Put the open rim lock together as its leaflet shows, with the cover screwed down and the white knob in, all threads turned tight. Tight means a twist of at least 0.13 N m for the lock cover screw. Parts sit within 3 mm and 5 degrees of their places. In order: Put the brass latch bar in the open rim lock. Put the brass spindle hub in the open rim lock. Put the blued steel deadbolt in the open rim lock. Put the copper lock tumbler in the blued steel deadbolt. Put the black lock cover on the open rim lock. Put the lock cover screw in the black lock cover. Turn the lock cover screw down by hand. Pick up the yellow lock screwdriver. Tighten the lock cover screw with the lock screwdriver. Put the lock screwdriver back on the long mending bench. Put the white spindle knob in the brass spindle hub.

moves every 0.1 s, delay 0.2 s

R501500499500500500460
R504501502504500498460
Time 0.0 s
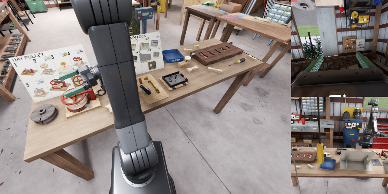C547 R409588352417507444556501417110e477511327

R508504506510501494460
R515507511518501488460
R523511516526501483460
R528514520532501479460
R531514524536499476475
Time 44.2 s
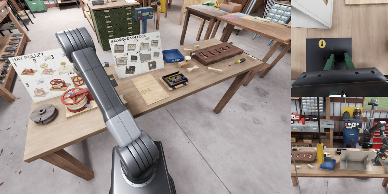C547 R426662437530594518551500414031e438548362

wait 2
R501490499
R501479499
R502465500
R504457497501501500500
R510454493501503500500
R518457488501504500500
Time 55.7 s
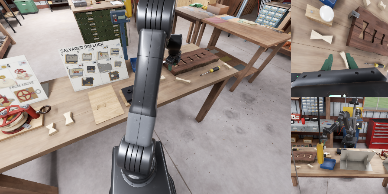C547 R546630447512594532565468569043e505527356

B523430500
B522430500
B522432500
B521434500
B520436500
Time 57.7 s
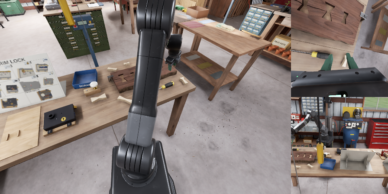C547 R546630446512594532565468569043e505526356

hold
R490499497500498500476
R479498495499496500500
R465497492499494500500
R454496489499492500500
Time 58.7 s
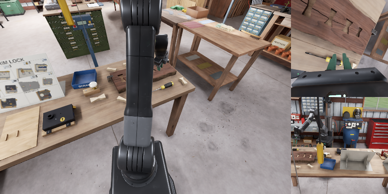C547 R520628441507595532553469579019e494521349

R443498487499489500500
R443499487499489500500
R443501487499489501500
R443501487500490501500
R443501487500490501500
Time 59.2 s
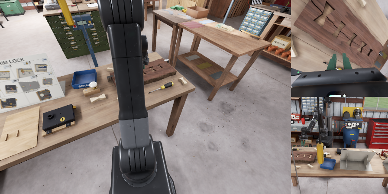C547 R489628435501595531535471589019e483517342

R443502487499489501500
R444503487498489500500
R444503486497489499500
R444502486497489499500
R445503486495490498500
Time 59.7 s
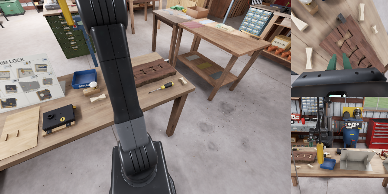C547 R458629428495596529517473595019e472517339

R445504486494490497500
R445504485493489496500
R446504485493489496500
R446504485492490497500
R446505485492490497500
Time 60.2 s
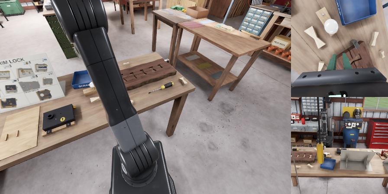C547 R427631421496598518496482598019e458521340

R448511486492490497500
R452518486493490498500
R463527489494492499500
R475532492496495500500
R486528496
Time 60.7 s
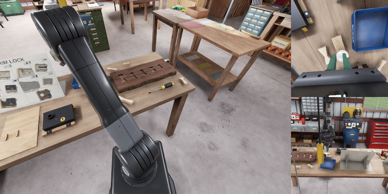C547 R399637414500600503477497597019e441531344

R494519498500499501500
R499508499
R501502499
R501499499500500500500
hold
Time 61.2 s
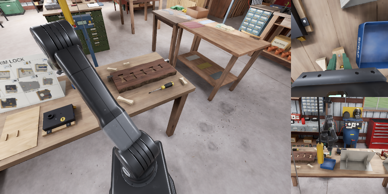C547 R391650412500600500472500596019e433539348

hold
hold
hold
R502499500
R504499500
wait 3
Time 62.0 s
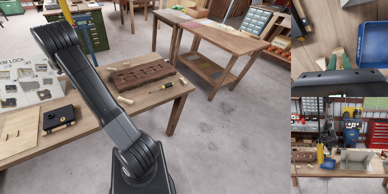C547 R391650412500600500472500596019e434539348

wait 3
R503504499
R505509499
R504510499
R502508499
R501505499
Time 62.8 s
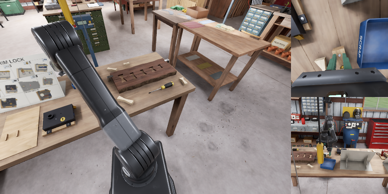C547 R392652412501600500472501596019e433540348

hold
hold
R501499500500500500480
hold
R501499499
hold
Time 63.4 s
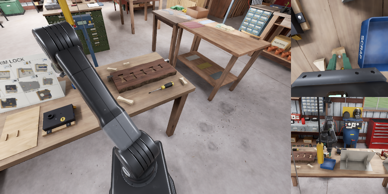C547 R392654412500600500472500596019e433541349

hold
hold
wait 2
R501490499
R501481499
R501474499
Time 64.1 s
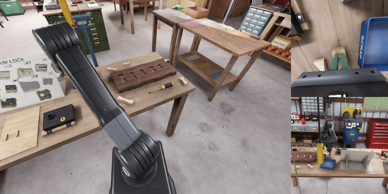C547 R392654412501600499472501596008e433541349

R501472499501499501500
R499470497501497501500
R497468493502493502500
R493470485505485504500
R489475477508478506500
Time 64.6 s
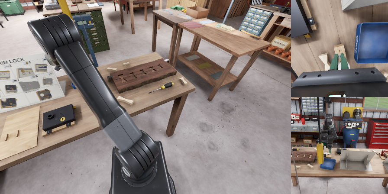C547 R392640411499600501468499595008e437535345

R485484472510472506500
R483492469511468505500
R483496466510466503500
R484497464508465500500
R484499463505465497500
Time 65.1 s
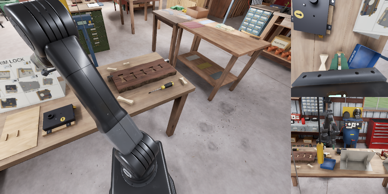C547 R384631398486598514428481567008e442524331

R484500463503466494500
R486501463500466491500
R488503464497466489500
R488510465495468489500
R488518466495470489500
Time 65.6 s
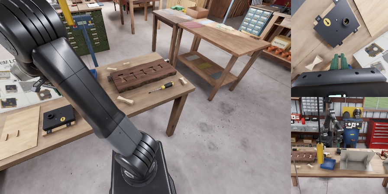C547 R375631378488599510401487508008e441521322

R491527473496475492500
R494533481497482496500
R497529489498489499500
R498520494500495500500
R500509497500498500500
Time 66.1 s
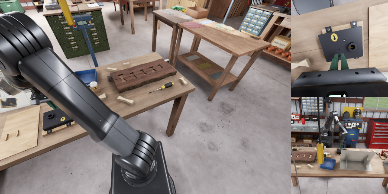C547 R370644364501600500407501463008e429528320

R501502499
hold
hold
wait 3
R504501498
R506504498
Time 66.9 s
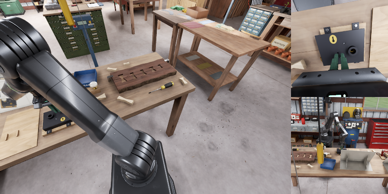C547 R369648363501600500408501460008e426530320

R505505498
R504505499
R503505499
R502504499
R501502499
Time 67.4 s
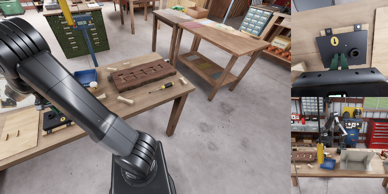C547 R371651362501600500408501460008e426530321

hold
hold
R501501500500524501500
R501501500500549501500
R501501500500558500500
R501500500500558500500
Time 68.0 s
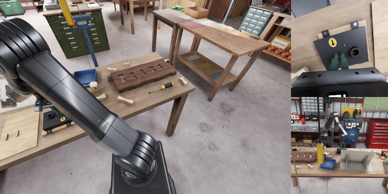C547 R371651362500600500401500483008e426530321

R501500500501558500500
R501500500500559500500
R501500500500559500500
R501500500500558500500
R501500499501558500500
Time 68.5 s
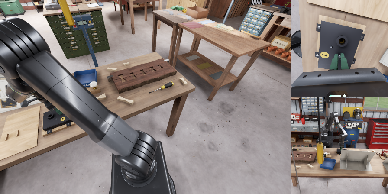C547 R371651362500600500440500580008e426530321

R501500499501558501500
R501500499500558501500
R501500499500558501500
R501500499500558500500
R501500499500558501500
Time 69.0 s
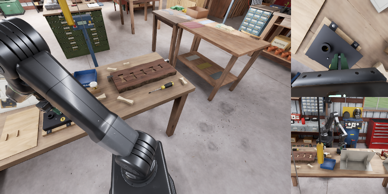C547 R371651362500600501543499590008e426530320

R501500499500558501500
R501500499500558501500
R501500499500558501500
R501500499500558501500
R501499499500558501500
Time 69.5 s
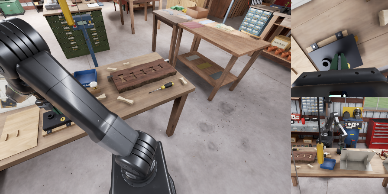C547 R371651362501600501600499503008e426530320

R501499499500558501500
R501499499500558501500
R501499499500558501500
R500499499500558501500
R500499499500554501510
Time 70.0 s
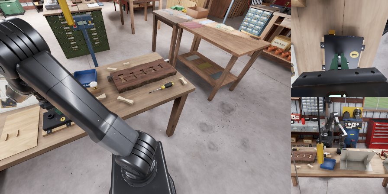C547 R371651362501600501549500413008e426530320

R500499499500534500507
R500499499500512500500
hold
hold
hold
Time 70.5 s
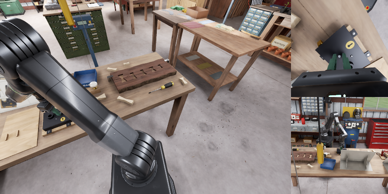C547 R371651362501600501488501401018e426531321

hold
hold
R501499500500476500500
R501499500500451500500
R501499500500442500500
R501500499500442500500
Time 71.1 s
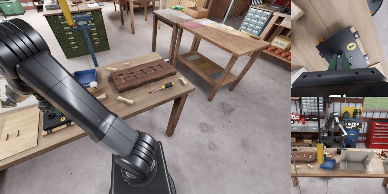C547 R371651362501600501513501401015e426530321

R501500499500442500500
R501499500500441500500
R501499500500441499500
R501499500500442499500
R501499499499442499500
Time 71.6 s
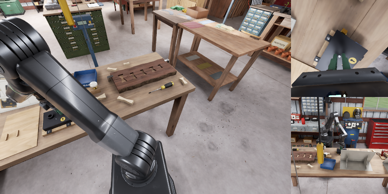C547 R371651362500600501594500467015e426530321

R501499500499442500500
R501499500500442500500
R501499499500441500500
R501499499500441500500
R501500500500442500500
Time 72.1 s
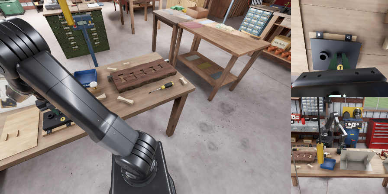C547 R371651362500600501573499569015e426530321

R501500500500442499500
R501499500500442499500
R501499499500441500500
R501499499500441500500
R501499499500442500500
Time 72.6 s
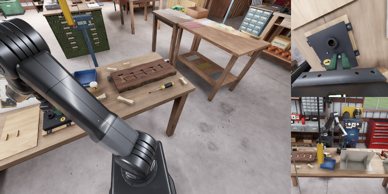C547 R371651362501600500472500596015e426531321

R501499500500442500500
R501499500500442500500
R501499500500442500500
R501499500500441500500
R501499500500441500500
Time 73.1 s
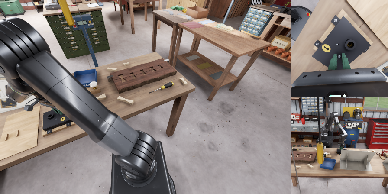C547 R371651362500600500402500518015e426530321

R501500499500442500500
R501500499500446500485
R501499499500466500500
R501499500500488500500
hold
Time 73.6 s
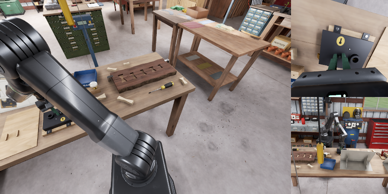C547 R371652362500600500434500425013e426530321

R501499500500504500500
R501499499500525500500
R501499499501547500500
R501499499501556500500
R501499500500558501500
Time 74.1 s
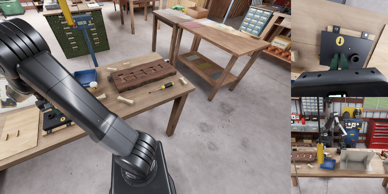C547 R371652362500600500420501440008e426530321

R501499500500558501500
R501499500500558500500
R501499499500559500500
R501499499501559501500
R501499499501558500500
